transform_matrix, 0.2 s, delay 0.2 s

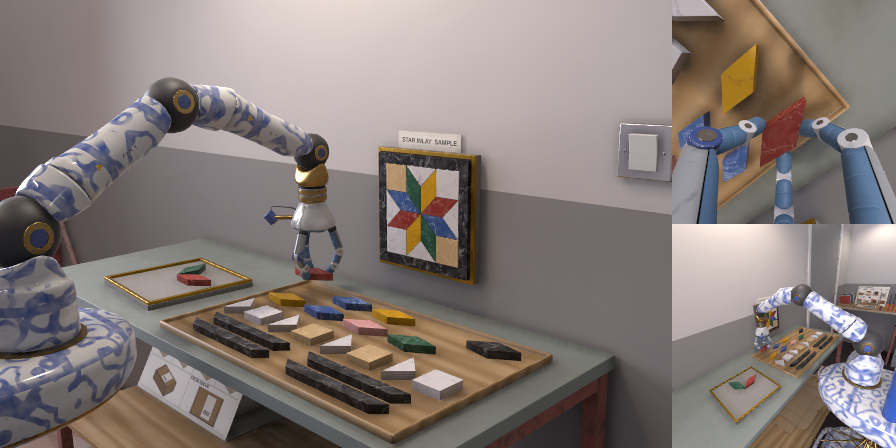R 655 11 61, 0 0 -100, 97 23 0, 39, tips 0 -31 146, 22 13 146, -22 13 146. Base. Camera -325 -1110 491, 67 71 -22, 73 -69 -2
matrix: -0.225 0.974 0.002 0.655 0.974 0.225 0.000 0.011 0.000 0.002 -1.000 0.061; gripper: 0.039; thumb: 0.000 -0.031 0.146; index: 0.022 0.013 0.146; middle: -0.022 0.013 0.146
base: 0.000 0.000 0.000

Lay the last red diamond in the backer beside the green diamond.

matrix: -0.234 0.972 0.002 0.644 0.972 0.234 0.000 0.038 0.000 0.001 -1.000 0.065; gripper: 0.023; thumb: 0.000 -0.021 0.143; index: 0.017 0.005 0.143; middle: -0.017 0.006 0.143
